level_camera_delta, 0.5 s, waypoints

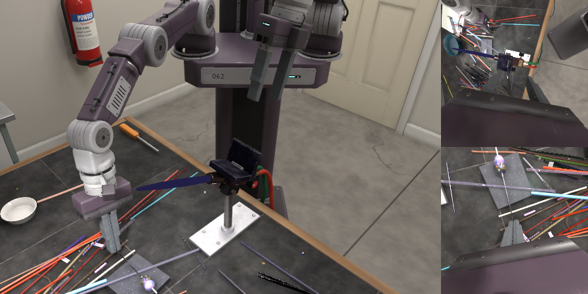R -232 673 551, 7 97 -22, -73 -10 -67, 1. L 93 357 673, -22 95 -21, 70 31 65, 60. Camera 693, 0 59 81, 100 -1 0

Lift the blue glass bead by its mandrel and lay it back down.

R500500500500500500510 L500500500
